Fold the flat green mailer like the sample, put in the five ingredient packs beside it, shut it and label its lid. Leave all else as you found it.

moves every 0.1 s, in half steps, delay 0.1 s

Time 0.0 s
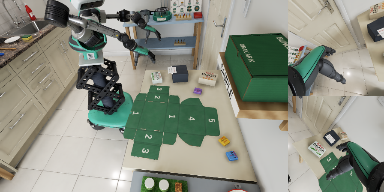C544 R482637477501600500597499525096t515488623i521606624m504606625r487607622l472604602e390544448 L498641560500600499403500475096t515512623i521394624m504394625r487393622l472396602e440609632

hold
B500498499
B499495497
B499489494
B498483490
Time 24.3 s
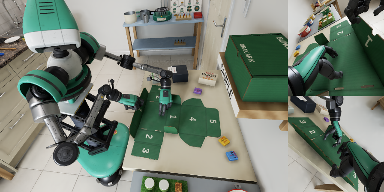C544 R466669406516599501599484505025t516519606i516575607m506544574r490540566l479539560e398647329 L502686415482598496499504600060t515491624i524416625m506415625r490460566l479461560e451646495

hold
hold
Lm501498502
R500502500
hold
Lm501499502
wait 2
Ri500500501
Rt501498506i500505508m500500507
Rt503490514i501515516m499504525
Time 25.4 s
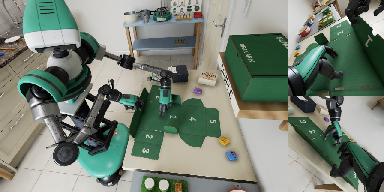C544 R466669406516599501599484505026t516519607i516575608m506544574r490540566l479539560e398648329 L502686415482598496499504600060t515491624i524416625m506415625r490460566l479461560e451646495

Rt500479516i503525514m499528544 Lt500499500m501499501
Rt499473510i504524507m501552541
Rt498481503i506513501m502551523
Rt498491499i503504500m501535505 Lm501500502
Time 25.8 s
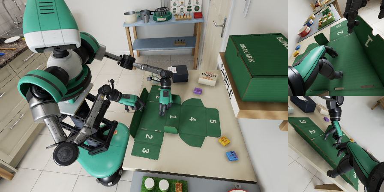C544 R466669406516599501599484505084t517494624i520604624m506581624r490540566l479539560e398648329 L502686415482598497499503600060t515491624i524416625m506415625r490460566l479461560e451645495

Rt498497499i503500500m500517500
Ri501500500
hold
Rt500499500 Lm501500502
Rt500504501i500497501m500499500 L495520505t500498500i500501500m501501502
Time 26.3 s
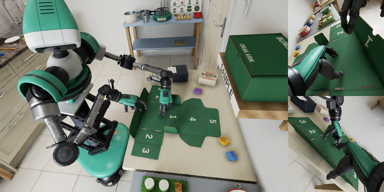C544 R466669406516599501599484505096t515488623i523606624m506606626r490540566l479539560e398648329 L502686415482598497499503600060t515491624i524416625m506415625r490460566l479461560e451645495

R496500482500504502500t500512501i500489501m500493499 L495500505t500495500i500505500m500505501
R489498461501508506500t500516501i500485501m500488500 L495470505
R485496447501510508500t500513500i500488500m500488500 L496442502t500495500i500505500m500506500
R483496446501512508500t500512500i500489500m500487500 L498422498t500499500i500501500m500502499
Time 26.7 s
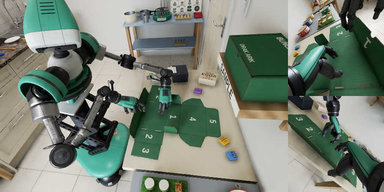C544 R464669399512599501599488500074t515504624i523591625m506595625r490540566l479539560e394645325 L502680416480598499500501600051t515486624i524421625m506420626r490460566l479461560e452644496

R483496444499512510500t500513500i500488500m500488500 L494428503502496502500t501485498i499507499m500508498r500500498l500500498
R483496446499512510500t500507500i500489500m500488500 L493438511502490500500t500498500i500501500m500502500r500500499l501500500
R483498446499512508500t500505500i500495500m500490500 L487454522502480498500
R483498446501512508500t500503500i500497500m500495500 L478468533503470496500r500500501l500500501
